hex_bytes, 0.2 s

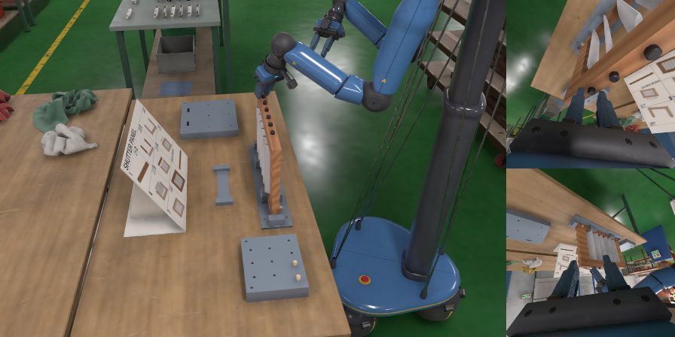R 232 640 1634, -45 68 -58, 79 0 -61, 45. L 18 686 1391, -28 88 37, -81 -1 -59, 26. Base. Camera 982, -1 59 81, 100 2 0

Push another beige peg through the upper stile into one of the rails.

80080080080080080085B7C5810766800800800AD4800800800
